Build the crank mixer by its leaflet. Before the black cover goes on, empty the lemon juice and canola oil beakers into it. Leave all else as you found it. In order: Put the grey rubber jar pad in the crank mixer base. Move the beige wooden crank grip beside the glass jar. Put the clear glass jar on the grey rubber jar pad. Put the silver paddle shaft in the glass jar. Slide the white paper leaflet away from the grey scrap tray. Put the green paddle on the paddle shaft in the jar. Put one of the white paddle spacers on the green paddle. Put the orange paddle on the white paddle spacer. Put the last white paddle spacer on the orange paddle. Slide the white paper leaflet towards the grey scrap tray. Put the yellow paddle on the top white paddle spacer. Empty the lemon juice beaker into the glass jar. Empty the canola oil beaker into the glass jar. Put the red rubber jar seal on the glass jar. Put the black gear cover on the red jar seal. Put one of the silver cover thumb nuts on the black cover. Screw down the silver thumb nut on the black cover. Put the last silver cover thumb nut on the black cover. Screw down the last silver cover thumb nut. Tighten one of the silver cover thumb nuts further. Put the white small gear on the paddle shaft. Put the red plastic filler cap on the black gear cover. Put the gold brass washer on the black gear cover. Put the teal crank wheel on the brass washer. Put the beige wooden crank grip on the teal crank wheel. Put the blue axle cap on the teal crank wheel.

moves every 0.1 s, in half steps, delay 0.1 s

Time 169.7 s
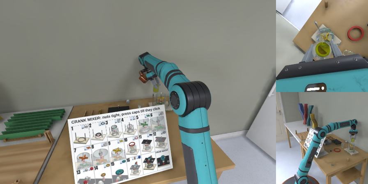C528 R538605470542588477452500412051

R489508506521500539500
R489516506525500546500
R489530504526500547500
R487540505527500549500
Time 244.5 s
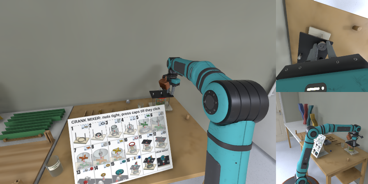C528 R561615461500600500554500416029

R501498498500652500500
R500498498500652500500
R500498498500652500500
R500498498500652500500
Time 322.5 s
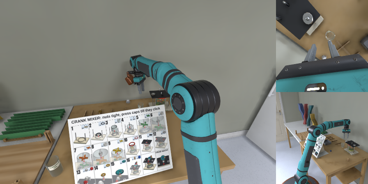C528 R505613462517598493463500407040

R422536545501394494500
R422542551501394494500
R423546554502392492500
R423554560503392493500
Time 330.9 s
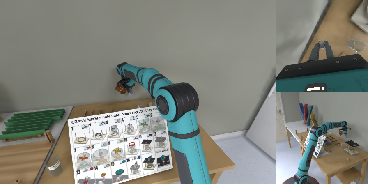C528 R485623480516596522581500441021

R632424461500498500500
R636426459
R637428458
R639432457500498500500
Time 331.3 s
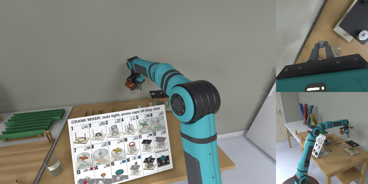C528 R504612475516596523581500442021

R642436458
R644442457
R638454460
R626466461499498498500
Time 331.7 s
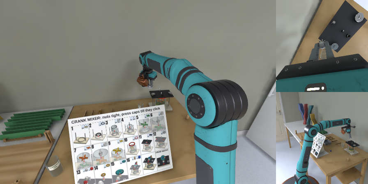C528 R526602469515596523582501443021

R600488469
R572506477
R541512486
hold
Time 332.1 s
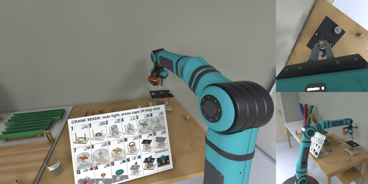C528 R542599464515596523583500444021

hold
hold
hold
hold
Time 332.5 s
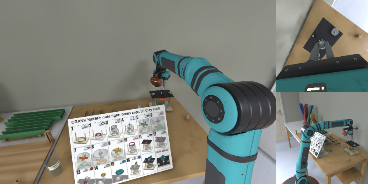C528 R545600463516596522583500444021

hold
hold
hold
hold
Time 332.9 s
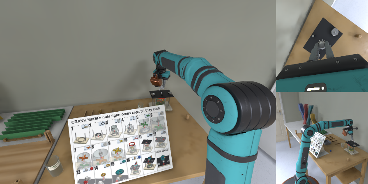C528 R545600463516596522583500444021

hold
R502518499
R502538499
R502548499
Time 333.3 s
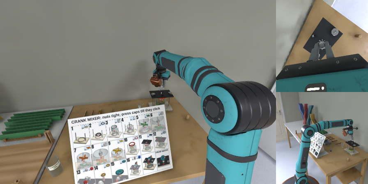C528 R545601463516596522583500444021

R502546499
R501538497
R501534497
R501530497
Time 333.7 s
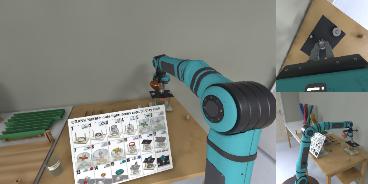C528 R545608463516596522582500443021

R502528499
R502520499
hold
hold
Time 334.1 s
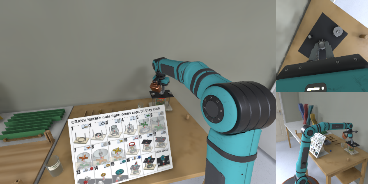C528 R545612463516596523583500444021

hold
hold
hold
hold
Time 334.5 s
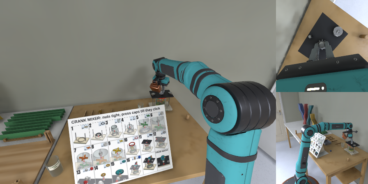C528 R545612463516596523583500444021

hold
hold
hold
hold
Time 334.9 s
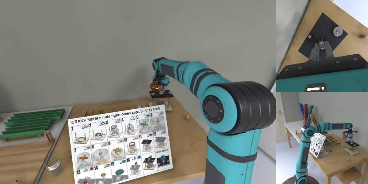C528 R545612463516596523583500444021

hold
hold
hold
R502506499
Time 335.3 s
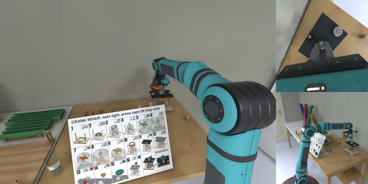C528 R545612463516596523583500444021

R502502499
R502500499
hold
hold
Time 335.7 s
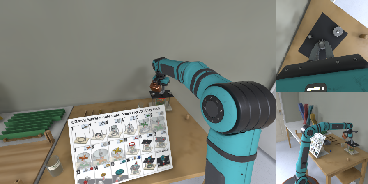C528 R545612463516596523583500443021

hold
R502500499501500502514
R502500499501500502513
hold
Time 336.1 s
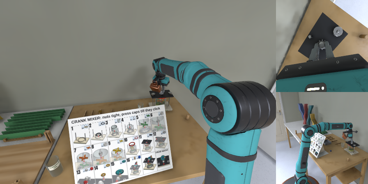C528 R545612463516596523583500444025

hold
hold
hold
hold
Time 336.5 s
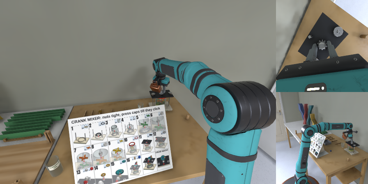C528 R545612463515596523583500443034

hold
hold
hold
hold
